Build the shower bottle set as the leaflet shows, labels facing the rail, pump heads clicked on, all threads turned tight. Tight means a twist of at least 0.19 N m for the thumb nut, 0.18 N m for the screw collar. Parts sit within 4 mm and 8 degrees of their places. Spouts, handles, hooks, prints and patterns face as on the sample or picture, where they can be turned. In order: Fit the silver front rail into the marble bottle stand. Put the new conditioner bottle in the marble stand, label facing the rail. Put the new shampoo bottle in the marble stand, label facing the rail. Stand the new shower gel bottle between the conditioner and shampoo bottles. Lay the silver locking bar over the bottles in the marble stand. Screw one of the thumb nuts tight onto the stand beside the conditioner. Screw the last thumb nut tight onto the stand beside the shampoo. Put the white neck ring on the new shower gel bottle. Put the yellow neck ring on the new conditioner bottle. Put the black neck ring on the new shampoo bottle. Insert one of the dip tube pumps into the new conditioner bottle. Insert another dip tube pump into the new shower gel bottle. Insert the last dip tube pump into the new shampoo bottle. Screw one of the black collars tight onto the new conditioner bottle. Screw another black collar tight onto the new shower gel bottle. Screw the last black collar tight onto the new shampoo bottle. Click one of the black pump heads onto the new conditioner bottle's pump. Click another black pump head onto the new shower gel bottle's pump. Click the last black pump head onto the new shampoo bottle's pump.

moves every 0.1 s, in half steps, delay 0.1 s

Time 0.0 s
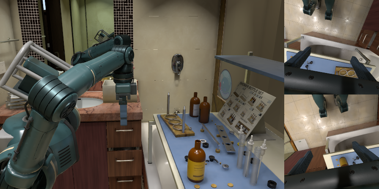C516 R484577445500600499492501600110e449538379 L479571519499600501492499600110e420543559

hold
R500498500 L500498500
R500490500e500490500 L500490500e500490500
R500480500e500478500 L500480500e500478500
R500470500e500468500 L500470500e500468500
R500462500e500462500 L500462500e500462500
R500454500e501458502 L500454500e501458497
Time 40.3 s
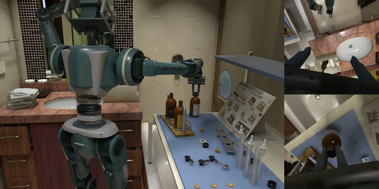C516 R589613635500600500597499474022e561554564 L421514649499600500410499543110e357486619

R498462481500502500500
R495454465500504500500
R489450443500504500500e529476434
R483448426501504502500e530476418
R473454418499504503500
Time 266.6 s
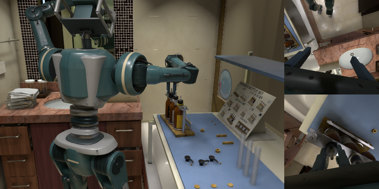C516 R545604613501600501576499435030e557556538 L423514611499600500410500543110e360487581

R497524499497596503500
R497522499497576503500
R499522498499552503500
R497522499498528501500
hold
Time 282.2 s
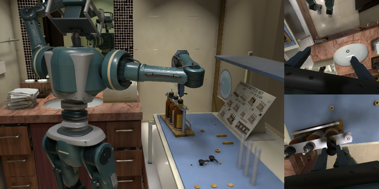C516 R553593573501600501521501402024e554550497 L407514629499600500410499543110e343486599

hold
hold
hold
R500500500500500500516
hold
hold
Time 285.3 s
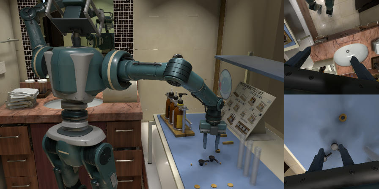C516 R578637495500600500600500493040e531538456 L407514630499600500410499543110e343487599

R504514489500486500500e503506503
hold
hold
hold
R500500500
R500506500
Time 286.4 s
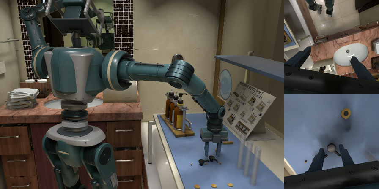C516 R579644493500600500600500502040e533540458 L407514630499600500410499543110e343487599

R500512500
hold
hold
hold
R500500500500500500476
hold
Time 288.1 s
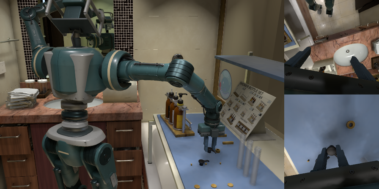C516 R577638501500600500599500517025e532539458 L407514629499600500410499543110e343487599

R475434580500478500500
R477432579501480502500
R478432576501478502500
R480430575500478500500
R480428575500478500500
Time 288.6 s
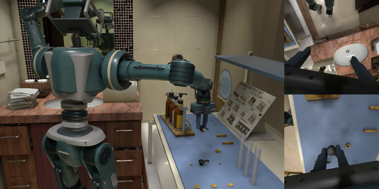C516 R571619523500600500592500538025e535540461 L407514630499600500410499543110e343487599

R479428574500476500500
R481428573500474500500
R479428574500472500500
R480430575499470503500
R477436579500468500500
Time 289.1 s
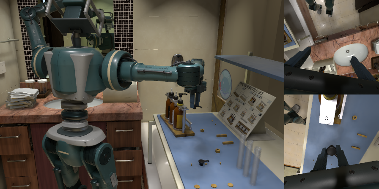C516 R566599544500600500581500559025e544543471 L407514629499600500410499543110e343487599

R475442584500466500500
R472454588500466500500
R469466594500466500500e527506596
R464482598500466500500e521502598
R461498597500470500500e513502595
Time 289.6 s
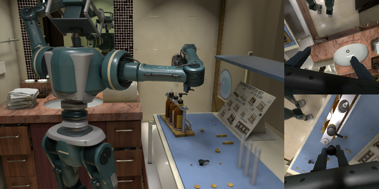C516 R560584568500600499558501582025e553547494 L407514629499600500410499543110e343486600

R463510592502472499500
R467518581502474499500
R473522561500480500500
R484520536500484500500
R494512516502490499500
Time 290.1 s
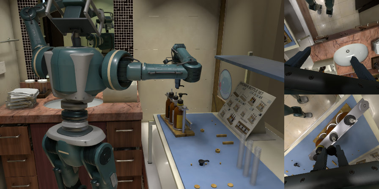C516 R551587591500600499535501594025e555549517 L407514630499600500410499543110e343486599

hold
hold
hold
hold
R500508500499498503500
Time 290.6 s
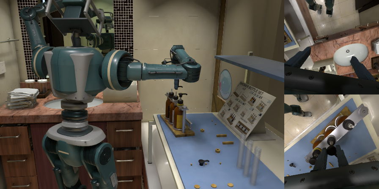C516 R550588593501600500531500595025e555549519 L407514630499600500410499543110e343486599

R500514500500496504500
R500518500
R499518498
R499516498
R500514500
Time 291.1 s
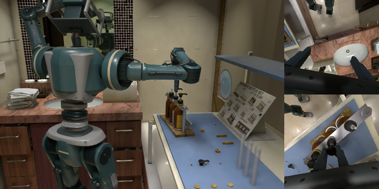C516 R550592593499600500529501596025e555550518 L407514630499600500410499543110e343486599

R500518500
R500526500
R502528499
R502532499
R502536499
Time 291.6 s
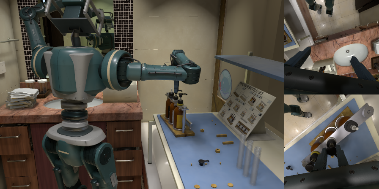C516 R550595593499600501529499596025e555551518 L407514629499600500410500543110e343486600

R501538497
R501538497
R501536497
R501524497
R501510497
R502500499
R502494499
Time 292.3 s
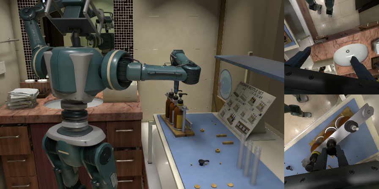C516 R550595593499600501529500596025e555552518 L407514629499600500410500543110e343487600

R500494500
hold
R500500500
hold
R500502500
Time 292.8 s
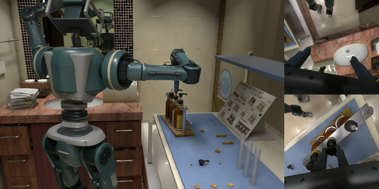C516 R550594593499600500529501596025e555551518 L407514630499600500410499543110e343486599

R500502500
hold
hold
R500500500500500500515
hold
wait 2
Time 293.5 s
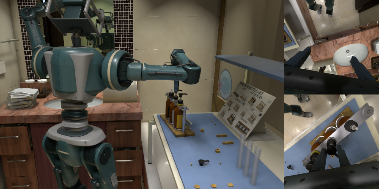C516 R550594593499600500529501596034e555551518 L407514630499600500410499543110e343486599

R500498500
R501484497
R501470493
R502464481
R506464464
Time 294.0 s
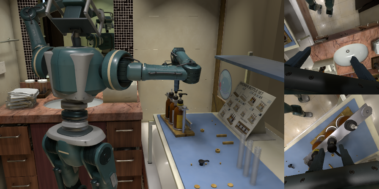C516 R550591592499600500529501596040e555550518 L407514630499600500410499543110e343486599

R513470441
R517478422
R520490409500498500500
R523504401
R523518401498496501500
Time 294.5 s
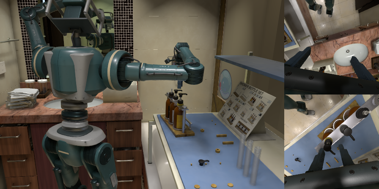C516 R553584575499600500529500596040e555548501 L407514630499600500410499543110e343486600

R523530406498494501500
R522544410500494500500
R520554416500492500500
R519560421499490498500e462486427
R519566423499488498500e461490434
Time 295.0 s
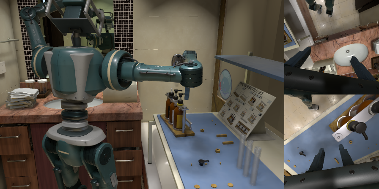C516 R559593549499600500523500597040e546544474 L407514629499600500410500543110e343487600

R518568424500486500500
R515568423500486500500
R511564424500486500500
R512562422500484500500
R511560418500484500500
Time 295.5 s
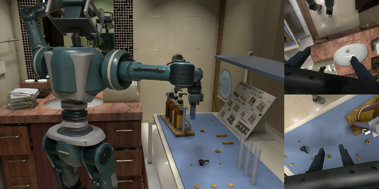C516 R562612527499600500511500599040e534540459 L407514629499600500410499543110e343486600

R510558416500484500500
R509556414499482498500e468492473
R511554414499480498500e468494473
R508552413500478500500e473496479
R509548414500478500500e476496482
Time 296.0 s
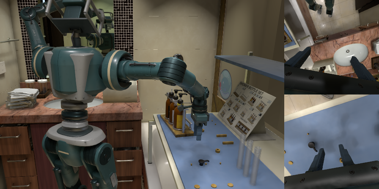C516 R565628503500600500493500600040e524536451 L407514630499600500410500543110e343487599

R507544424500476500500e483498488
R505538438500476500500e490502492
R503526463498480501500e496504495
R501514484498486501500
R500506496500492500500
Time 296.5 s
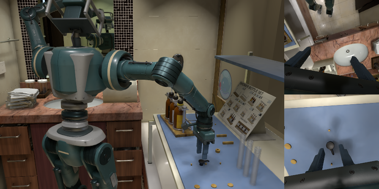C516 R566639485499600500473500596040e520536448 L407514629499600500410499543110e343487599

hold
hold
hold
R500510500
R500520500
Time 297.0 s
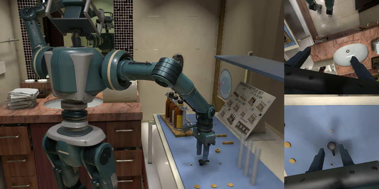C516 R566640485499600500469500595040e520536448 L407514630499600500410499543110e343487599

R501526502
R501526502
R500522500
R500516500
hold
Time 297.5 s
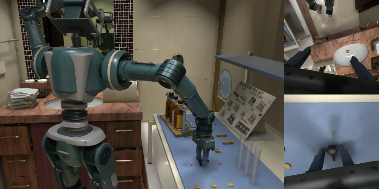C516 R566646485499600500469500595040e524538450 L407514630499600500410499543110e343487599

hold
hold
R500500500499500498476
hold
R500500500500500500500
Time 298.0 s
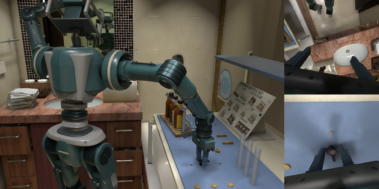C516 R566647485500600499469501595035e524539450 L407514630499600500410499543110e343487599

hold
hold
hold
R501494502
R500482504
R496470515500502500500
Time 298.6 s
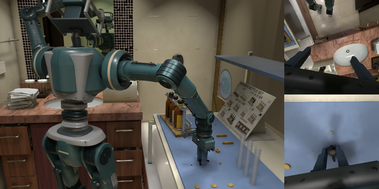C516 R566646485500600500469500595024e524538450 L407514630499600500410499543110e343487599

R492464535e494494496
R487458557e501496502
R483448574500502500500e508496507
R482442581e510498508
R481438584e514502511
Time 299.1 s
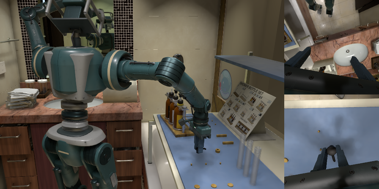C516 R563635497500600499471501596024e523536450 L407514629499600500410499543110e343486599

R479434583501502502500e517506514
R479432583e521508517
R480432580e528512522
R480430575e530514528
R480430575500502500500e536514534
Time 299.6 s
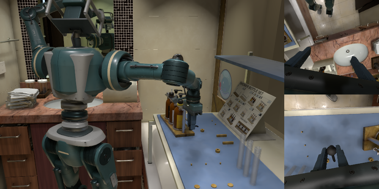C516 R558617520499600500472500596024e529538454 L407514630499600500410499543110e343486599

R478428576
R480426575500502500500
R480428575
R481430577500502500500
R481434582
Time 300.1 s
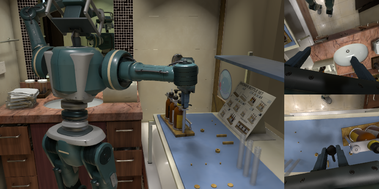C516 R553597541500600499473501596024e540542466 L407514629499600500410499543110e343486600

R481444588501502502500
R482456594
R484470600500502500500
R487484605
R488496607502502499500
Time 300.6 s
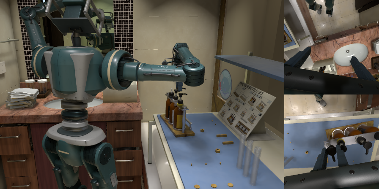C516 R549582566499600499475501597024e553547493 L407514629499600500410499543110e343486600

R490504606502502499500e505506606
R490510606502502499500e497502603
R491514605502502499500
R491516599
R493520589502502499500
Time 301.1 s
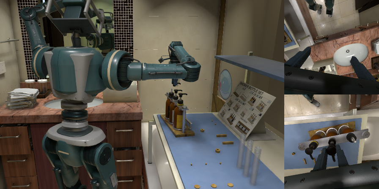C516 R547583596499600499477501597024e555549523 L407514630499600500410499543110e343487599

R496520572
R499518549
R499514527
R500508509500502500500
hold
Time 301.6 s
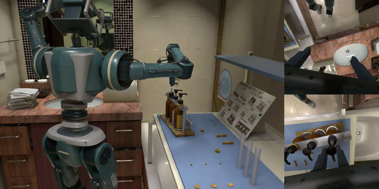C516 R546588613500600500478500598024e551550539 L407514630499600500410499543110e343487599

R500500500
hold
R500502500
R502510499
R502516499499500503500
R500518500
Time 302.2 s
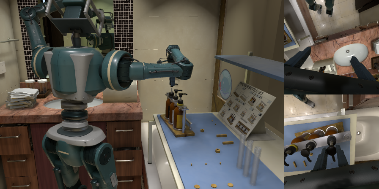C516 R546590613499600499479501598024e550551539 L407514630499600500410499543110e343487599

R500516500
R500514500
R500516500
R500522500
R500526500
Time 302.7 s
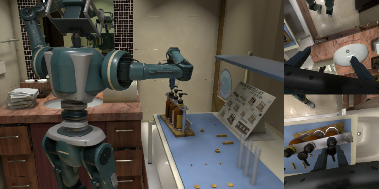C516 R546594613498600499479501598024e550552539 L407514629499600500410499543110e343487599

R500528500
R502534499
R502536499
R501538497
hold
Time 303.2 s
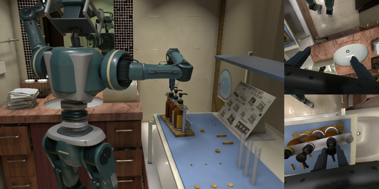C516 R545595613499600501479499598024e551553539 L406514629500600500410500543110e343487599

R502530499
R502516499
R502506499
R502496499
R500492500
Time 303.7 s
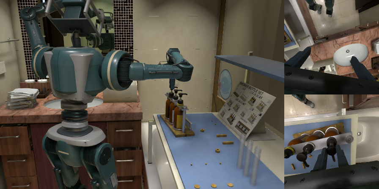C516 R546594613499600499479500598024e551553539 L407514629499600500410499543110e343487599

R500492500
R500496500
R500502500
R500504500
hold
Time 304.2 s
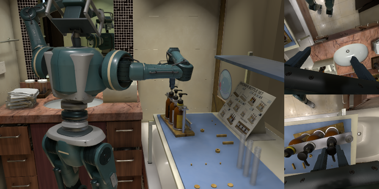C516 R546594613498600499479501598024e550552539 L407514629499600500410499543110e343487599

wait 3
R502496499
hold
R500496500
hold
hold
